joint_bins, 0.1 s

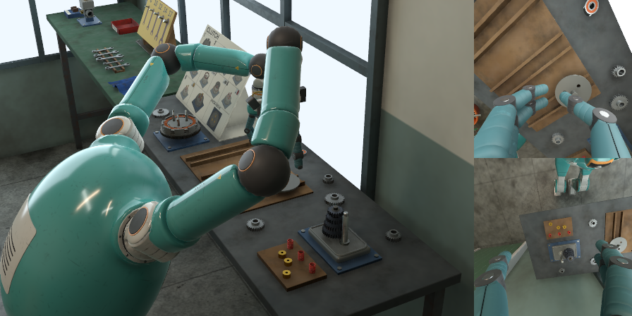R joints 168 73 -87 94 134 -115 -26, 397 -187 361, 0 0 -100, 0 100 0, 126, tips 0 -75 146, 12 74 147, -12 74 147. L joints 140 82 -95 102 -69 90 13, 516 265 131, 1 0 -100, 83 -56 0, 17, tips 0 19 145, 12 -15 145, -12 -15 146. Torso joints 328. Base. Camera -108 -1412 1070, 27 83 -49, 94 -33 -4

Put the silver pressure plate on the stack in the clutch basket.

128 128 128 128 128 128 128 255 128 128 128 128 128 128 128 128 128 126 118 126 123 128 124 132 35 128 129 129 128 125 129 128 125 129 128 128 128 128
